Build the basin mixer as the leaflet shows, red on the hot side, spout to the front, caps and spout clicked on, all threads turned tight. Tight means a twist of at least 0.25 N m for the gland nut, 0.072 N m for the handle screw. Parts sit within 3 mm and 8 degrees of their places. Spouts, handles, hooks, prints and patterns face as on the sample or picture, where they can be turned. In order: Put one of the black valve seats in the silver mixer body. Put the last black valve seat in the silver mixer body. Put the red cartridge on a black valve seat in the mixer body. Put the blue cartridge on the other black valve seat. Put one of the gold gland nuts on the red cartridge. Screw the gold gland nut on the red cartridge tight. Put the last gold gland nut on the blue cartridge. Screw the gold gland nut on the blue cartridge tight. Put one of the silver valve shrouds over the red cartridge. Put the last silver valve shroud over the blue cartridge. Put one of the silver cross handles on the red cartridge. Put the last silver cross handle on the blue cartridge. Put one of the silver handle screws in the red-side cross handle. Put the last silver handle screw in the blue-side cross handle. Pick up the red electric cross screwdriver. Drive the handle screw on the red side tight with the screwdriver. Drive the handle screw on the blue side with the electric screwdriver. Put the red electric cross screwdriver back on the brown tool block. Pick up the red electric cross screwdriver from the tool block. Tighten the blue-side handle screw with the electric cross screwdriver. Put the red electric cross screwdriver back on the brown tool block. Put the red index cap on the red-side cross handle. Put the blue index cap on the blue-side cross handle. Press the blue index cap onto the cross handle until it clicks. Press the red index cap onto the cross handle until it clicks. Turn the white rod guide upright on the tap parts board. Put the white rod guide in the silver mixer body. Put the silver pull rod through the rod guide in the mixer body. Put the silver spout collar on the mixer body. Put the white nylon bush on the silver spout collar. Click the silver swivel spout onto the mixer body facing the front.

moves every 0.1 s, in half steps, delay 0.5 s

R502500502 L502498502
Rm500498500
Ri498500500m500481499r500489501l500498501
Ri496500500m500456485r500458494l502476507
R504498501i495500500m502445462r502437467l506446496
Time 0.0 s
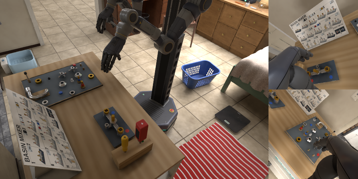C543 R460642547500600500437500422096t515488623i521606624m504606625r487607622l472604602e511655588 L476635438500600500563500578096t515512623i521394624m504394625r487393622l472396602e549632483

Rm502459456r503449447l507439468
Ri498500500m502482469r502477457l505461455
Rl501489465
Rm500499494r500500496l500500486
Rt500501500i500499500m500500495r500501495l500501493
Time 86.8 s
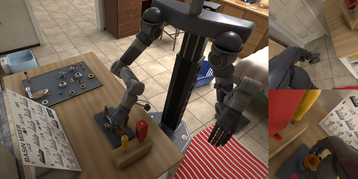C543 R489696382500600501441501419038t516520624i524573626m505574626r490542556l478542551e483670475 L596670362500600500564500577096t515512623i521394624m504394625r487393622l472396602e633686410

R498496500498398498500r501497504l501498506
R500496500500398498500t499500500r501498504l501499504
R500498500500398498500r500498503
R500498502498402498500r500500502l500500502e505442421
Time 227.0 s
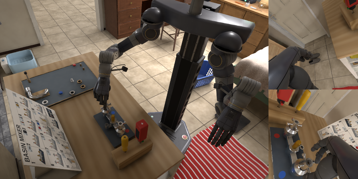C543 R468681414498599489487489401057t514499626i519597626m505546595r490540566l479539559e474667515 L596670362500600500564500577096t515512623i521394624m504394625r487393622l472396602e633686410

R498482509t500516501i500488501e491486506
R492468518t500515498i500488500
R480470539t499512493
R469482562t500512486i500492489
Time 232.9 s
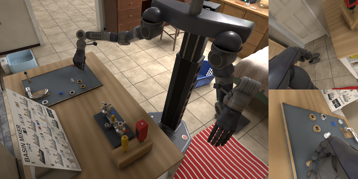C543 R414708520500600501484501401000t517534606i519556608m506543574r490540565l479539559e490660550 L596670362500600500564500577096t515512623i521394624m504394625r487393622l472396602e633686410

R502496502
R502492502
R502488502
R502488500t500502500i500498499l500500499
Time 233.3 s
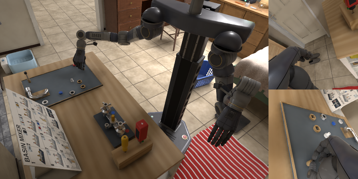C543 R414708520500600500484501401000t517535606i519556608m506543570r490540562l479540556e490660550 L596670362500600500564500577096t515512623i521394624m504394625r487393622l472396602e633686410

R502492500
hold
hold
R502486500
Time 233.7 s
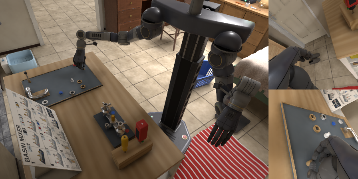C543 R414707520500600501484501401000t517535606i519555608m506543569r491541561l479540555e490660550 L596670362500600500564500577096t515512623i521394624m504394625r487393622l472396602e633686410

R504474499
R508460490
R517454476
R528458451
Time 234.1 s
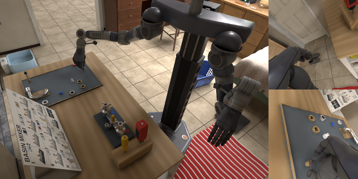C543 R414706520500600501484501401000t517535606i519555608m506543569r491541561l479540555e490659550 L596670362500600500564500577096t515512623i521394624m504394625r487393622l472396602e633686410

R540468430e519516502
R549478417e520520498
R552482410e517524492
R553484408e511524487
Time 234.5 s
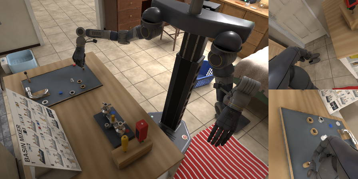C543 R414700519500600501484501401000t517535606i519555608m506543569r491541561l479540555e490659551 L596670362500600500564500577096t515512623i521394624m504394625r487393622l472396602e633686410

R551484409e505520485
R551482409e498516482
R551484409e494514481
R551484409e489512478
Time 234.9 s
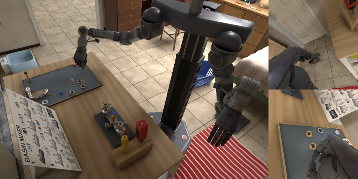C543 R423694503500600501484501401000t517535606i519555608m506543569r491541561l479540555e494663551 L596670362500600500564500577096t515512623i521394624m504394625r487393622l472396602e633686410

R551484409e482510475
R552484410e477506472
R552484410t500503499i500498500e473502469
R551484409e467498464
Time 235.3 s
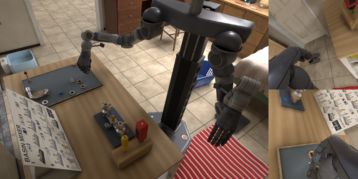C543 R434690483500600501484501401000t517535606i519555608m506543569r491541561l479540555e494667547 L596670362500600500564500577096t515512623i521394624m504394625r487393622l472396602e633686410

R551484409
R552482410
R552484410i501497498
R552484410
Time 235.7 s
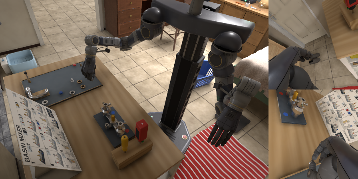C543 R444687463500600501484501401000t517535606i519555608m506543569r491541561l479540555e489668541 L596670362500600500564500577096t515512623i521394624m504394625r487393622l472396602e633686410

R551484409e453482435
R549484409
R550484411
R552482410
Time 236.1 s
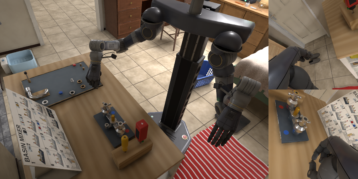C543 R455684442500600501484501401000t517536606i519555609m506543569r491541561l479540555e480667531 L596670362500600500564500577096t515512623i521394624m504394625r487393622l472396602e633686410

R552482410498498500500
R552484410e478470411
R550486411
R550488411
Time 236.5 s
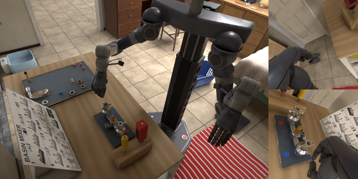C543 R466681422500600501484501401000t517536606i519555608m506543569r491541561l479540555e470663515 L596670362500600500564500577096t515512623i521394624m504394625r487393622l472396602e633686410

R549492415
R541504427
R532516444e512488446
R519524467
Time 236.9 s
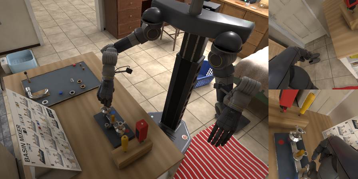C543 R477677402500600501485501401000t517536606i519555608m506543569r491541561l479540555e466657495 L596670362500600500564500577096t515512623i521394624m504394625r487393622l472396602e633686410

R510526488
R504518499
R500506502500500500500
hold
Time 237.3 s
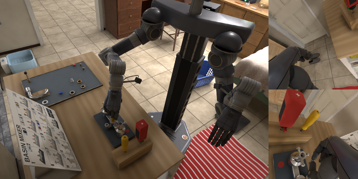C543 R486677384500600501485501401000t517536606i519555608m506543569r491541561l479540555e468653478 L596670361500600500564500577096t515512623i521394624m504394625r487393622l472396602e633686410

hold
hold
hold
R499498504t501503498i500497499
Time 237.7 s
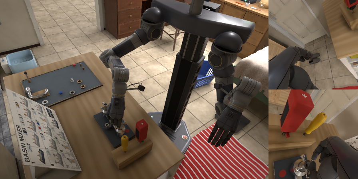C543 R488682381500600500485500401000t517536606i519555608m506543569r491541561l479540555e469654477 L596670362500600500564500577096t515512623i521394624m504394625r487393622l472396602e633686410

R497498507
hold
hold
hold
R503502503
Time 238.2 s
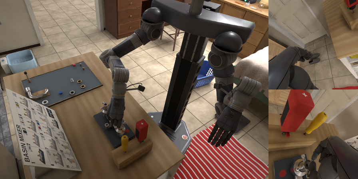C543 R488682381500600501485501401000t517536606i519555608m506543569r491541561l479540555e469654477 L596670362500600500564500577096t515512623i521394624m504394625r487393622l472396602e633686410

R505506505
hold
R502504502
R500506502
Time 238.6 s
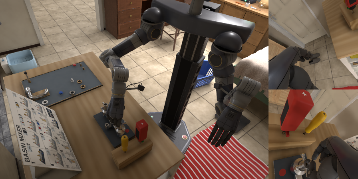C543 R488682381500600501485501401000t518536606i519555609m506543569r491541561l479540555e469655478 L596670362500600500564500577096t515512623i521394624m504394625r487393622l472396602e633686410

R500512502
R500512502
R500512502
hold
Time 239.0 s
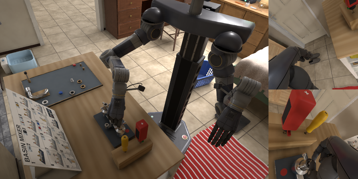C543 R489683381500600501485501401000t518536606i519555609m506543569r491541561l479540555e469655478 L596670362500600500564500577096t515512623i521394624m504394625r487393622l472396602e633686410

R501506504500500500500
Rt500501501i501496498
hold
hold
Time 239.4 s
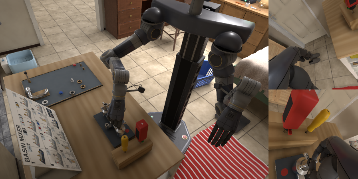C543 R489685381500600500485500401000t518537605i518556609m506543569r491541561l479540555e470657479 L596670362500600500564500577096t515512623i521394624m504394625r487393622l472396602e633686410

R501498506
R501490506
R501484504
R500482502
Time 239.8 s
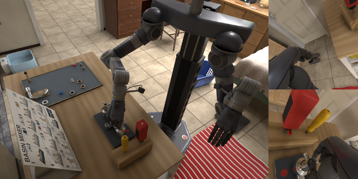C543 R489685381500600500485500401000t518538605i519556609m506543569r491541561l479540555e470657479 L596670361500600500564500577096t515512623i521394624m504394625r487393622l472396602e633686410

R500488502
hold
hold
hold
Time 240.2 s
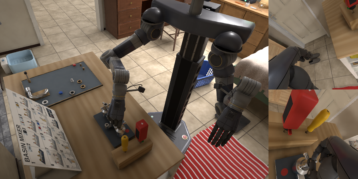C543 R489684381500600501485501401000t518536607i519555609m506543569r491541561l479540555e469656479 L596670361500600500564500577096t515512623i521394624m504394625r487393622l472396602e633686410

R502498502
R502500502
R502502502
hold
R500506502
R500512502
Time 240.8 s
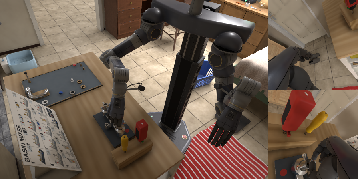C543 R489682381500600501485501401000t518536607i519555609m506543569r491541561l479540555e469655478 L596670362500600500564500577096t515512623i521394624m504394625r487393622l472396602e633686410

R500514502
R500512502
R500508502
hold
